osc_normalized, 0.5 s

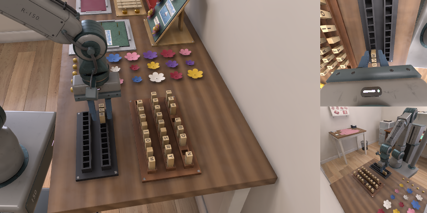R 349 79 52, 1 0 -100, -98 -19 -1, 28. Camera 495 -490 611, 1 73 -68, 100 1 3

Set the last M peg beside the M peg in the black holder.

[0.263, -0.279, 0.208, 0.000, 0.000, 0.000, 0.49]
